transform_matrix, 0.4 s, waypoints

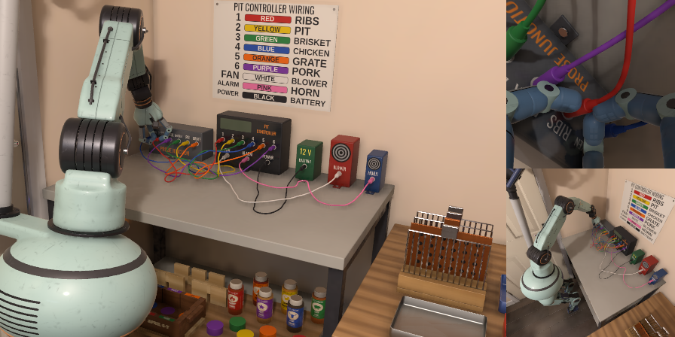R 602 285 56, 42 -1 -91, -32 94 -16, 8, tips 0 -17 135, 7 7 130, -6 7 131. Base. Camera -884 -747 529, 87 39 -30, 42 -91 4
matrix: -0.851 -0.315 0.420 0.602 -0.353 0.935 -0.013 0.285 -0.389 -0.160 -0.907 0.056; gripper: 0.008; thumb: 0.000 -0.017 0.135; index: 0.007 0.007 0.130; middle: -0.006 0.007 0.131
base: 0.000 0.000 0.000

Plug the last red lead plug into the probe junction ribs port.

matrix: -0.846 -0.323 0.424 0.596 -0.360 0.933 -0.008 0.287 -0.393 -0.160 -0.905 0.057; gripper: 0.029; thumb: 0.000 -0.022 0.133; index: 0.020 0.011 0.133; middle: -0.018 0.011 0.133
